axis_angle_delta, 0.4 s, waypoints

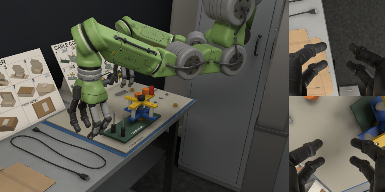R 539 -49 149, 0 1 -100, -77 64 0, 47, tips 18 -31 147, 18 31 147, -18 31 146, -18 -31 146. L 336 565 268, 1 0 -100, -96 28 -1, 35, tips 18 25 147, 18 -25 147, -18 -25 147, -18 25 147. Base. Camera -95 1259 737, 34 -85 -41, -91 -40 7

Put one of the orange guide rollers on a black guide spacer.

right position: -1.1 -11.0 -6.2; rotation: -0.04 -0.01 1.00 2.3; gripper: 4.7; thumb: 0.0 0.0 0.0; index: 0.0 0.0 0.0; middle: 0.0 0.0 0.0; ring: 0.0 0.0 0.0
left position: 0.0 0.0 0.0; rotation: 0.92 0.40 0.04 0.1; gripper: 3.5; thumb: 0.0 0.0 0.0; index: 0.0 0.0 0.0; middle: 0.0 0.1 0.0; ring: 0.0 0.0 0.0
base: 0.0 0.0 0.0
